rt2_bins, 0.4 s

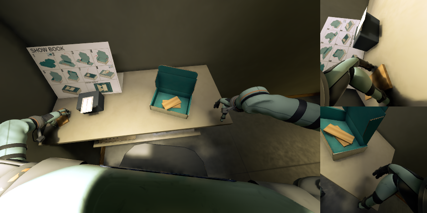R 364 -262 111, -26 -2 -97, 96 7 -26, 73, tips 13 -4 104, 18 82 106, 3 82 105. L 287 617 12, 17 30 -94, -91 42 -2, 81, tips 13 8 104, 18 -85 105, 3 -87 106. Base. Head 6 56. Camera 108 7 603, 47 5 -88, 10 -100 -1

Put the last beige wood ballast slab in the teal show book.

0 128 128 128 128 128 128 25 128 128 128 128 128 128 128 128 128 128 128 128 128 128 128 43 128 121 129 128 132 128 128 134 128 128 128 128 128 128
